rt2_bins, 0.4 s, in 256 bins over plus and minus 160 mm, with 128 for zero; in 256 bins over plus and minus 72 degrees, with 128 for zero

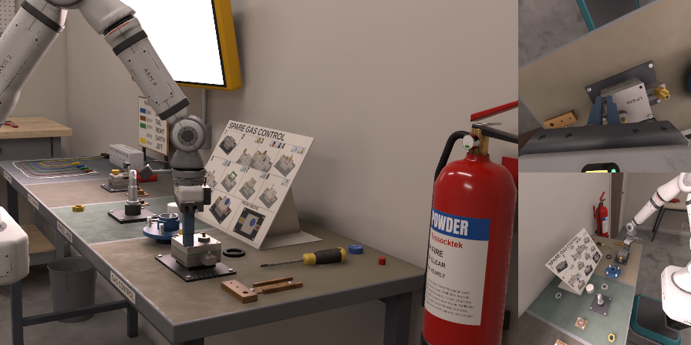R 461 -218 76, 0 0 -100, 31 95 0, 7. Camera -104 -1396 465, 52 83 -18, 85 -52 3

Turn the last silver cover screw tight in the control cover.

0 128 128 128 128 129 36 255
